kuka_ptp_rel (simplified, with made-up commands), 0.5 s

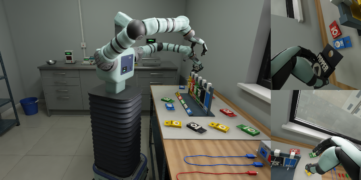R joints 123 45 -89 80 -103 70 -126, 566 12 431, 2 34 -94, 100 0 2, 34, tips 12 16 104, 18 63 105, 3 63 105. L joints 69 92 -70 82 92 -61 3, 531 579 231, 0 56 -83, -95 27 18, 51, tips 12 -6 104, 18 -69 105, 4 -70 105. Torso joints 301. Base. Camera 650 -1030 538, -41 85 -33, 90 43 0

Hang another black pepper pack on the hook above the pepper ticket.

R: PTP_REL {A1 0.02, A2 -0.04, A3 -0.01, A4 0.02, A5 -0.03, A6 0.01, A7 0.06}
L: PTP_REL {A1 8.25, A2 -1.78, A3 2.52, A4 5.21, A5 3.56, A6 -16.78, A7 -9.10}
L: GRIP(36.3)
